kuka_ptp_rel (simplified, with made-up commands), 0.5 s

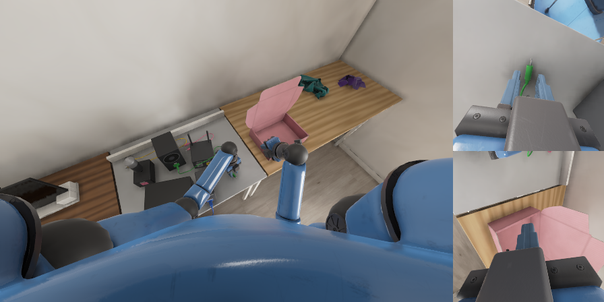R joints 10 -12 138 17 -89 -125, 456 -217 242, 63 18 -76, 64 44 63, 0. L joints -36 15 77 10 -96 -108, 414 -70 33, -14 -11 -98, -59 81 0, 30. Torso joints 732. Base. Camera 96 -6 860, 49 -4 -87, -8 -100 0

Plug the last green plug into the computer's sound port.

R: PTP_REL {A1 0.06, A2 0.02, A3 -0.10, A4 0.04, A5 0.06, A6 -0.06}
L: PTP_REL {A1 -0.16, A2 0.28, A3 -3.33, A4 -0.02, A5 2.98, A6 -0.39}
L: GRIP(0.0)
